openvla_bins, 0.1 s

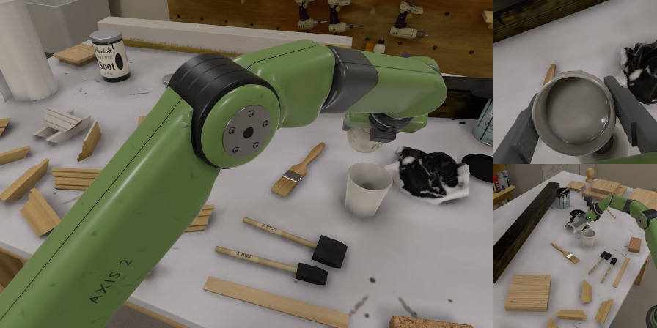R 232 -71 633, 13 9 99, 98 12 -14, 70. Camera 504, 0 -77 -64

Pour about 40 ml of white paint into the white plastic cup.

129 130 130 138 129 127 147
